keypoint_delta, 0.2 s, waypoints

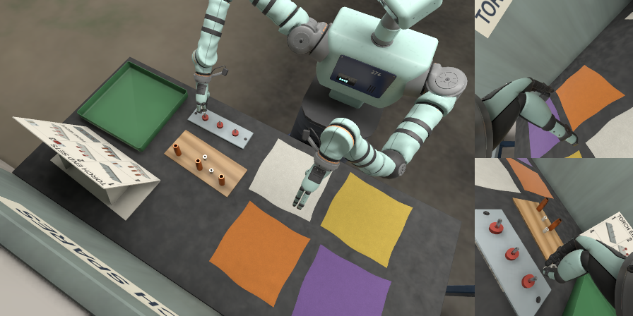R -115 923 653, 0 100 0, -24 0 -97, 5, tips 14 29 104, 18 43 105, 3 50 105. L 205 761 256, 0 100 0, 47 0 88, 81, tips 13 10 103, 18 -89 104, 3 -89 105. Base. Camera 1028, 2 91 42, 100 -2 0

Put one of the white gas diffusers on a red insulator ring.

R499501510499499496501499506t500512496i499494498m501493497 L500500500500500500500500500 B500500500
